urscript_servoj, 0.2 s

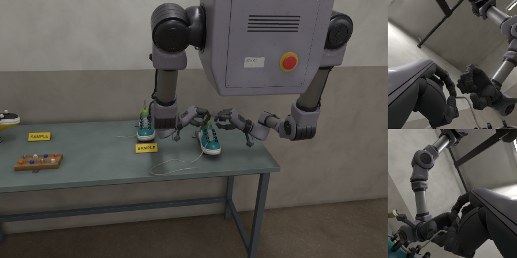R joints 6 3 70 116 -88 -130, 420 -10 962, 39 90 -20, -29 33 90, 6, tips 15 32 108, 22 61 109, 5 43 74, -11 40 66, -27 38 59. L joints 21 2 50 113 -97 -113, 449 5 966, 7 -97 -25, 7 25 -96, 0, tips 15 -38 107, 21 -49 109, 5 -45 65, -12 -42 58, -28 -39 53. Torso joints 587. Base. Camera -737 297 1496, 89 -16 -43, -17 -99 3
servoj([0.1091, 0.0538, 1.2284, 2.0301, -1.5438, -2.2689]) # right
rq_move(239) # right
set_thumb([0.015, 0.032, 0.108]) # right
set_index([0.022, 0.061, 0.109]) # right
set_middle([0.005, 0.043, 0.074]) # right
set_ring([-0.011, 0.040, 0.066]) # right
set_little([-0.027, 0.038, 0.059]) # right
servoj([0.3718, 0.0364, 0.8674, 1.9774, -1.7012, -1.9667]) # left
rq_move(255) # left
set_thumb([0.015, -0.038, 0.107]) # left
set_index([0.021, -0.049, 0.109]) # left
set_middle([0.005, -0.045, 0.065]) # left
set_ring([-0.012, -0.042, 0.058]) # left
set_little([-0.028, -0.039, 0.053]) # left
set_torso([0.587])
set_base([0.000, 0.000, 0.0000])

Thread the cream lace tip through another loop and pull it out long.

servoj([0.1604, 0.0280, 1.1959, 1.9279, -1.5792, -2.2323]) # right
rq_move(240) # right
set_index([0.022, 0.062, 0.109]) # right
set_ring([-0.012, 0.040, 0.066]) # right
servoj([0.3739, 0.0372, 0.8655, 1.9771, -1.7007, -1.9672]) # left
set_thumb([0.016, -0.041, 0.106]) # left
set_index([0.021, -0.046, 0.107]) # left
set_middle([0.005, -0.045, 0.066]) # left
set_base([0.000, 0.000, -0.0001])
